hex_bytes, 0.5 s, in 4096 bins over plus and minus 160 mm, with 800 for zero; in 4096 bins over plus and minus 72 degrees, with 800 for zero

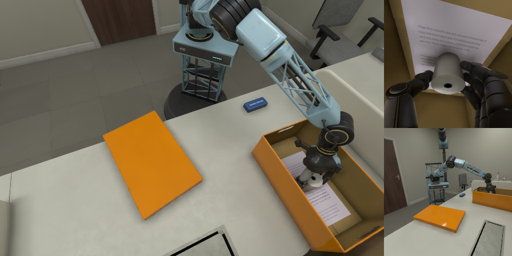R 497 726 221, 16 95 -28, 87 0 50, 66, tips 0 -45 176, 30 35 178, 0 44 178, -30 33 177. Camera 793, 2 84 54, 100 -2 0

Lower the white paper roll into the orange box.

8067FA80480080080085A80079780380085080380086280280084F803
